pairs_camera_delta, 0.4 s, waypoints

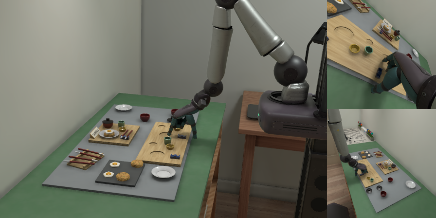R 75 103 1636, -2 94 34, -97 -10 20, 64, tips 15 -7 124, 15 100 125, 6 44 73, -10 42 63, -21 39 57. Base. Camera 689, 3 -94 -34

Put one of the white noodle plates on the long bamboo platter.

position x=-15 y=-31 z=+11 rotation rx=-0.2 ry=+2.8 rz=+1.7 grip=+1 thumb thumb_x=+0 thumb_y=+0 thumb_z=+0 index index_x=+0 index_y=+1 index_z=+0 middle middle_x=+0 middle_y=+0 middle_z=+1 ring ring_x=+0 ring_y=-1 ring_z=+2 little little_x=+0 little_y=+0 little_z=+2
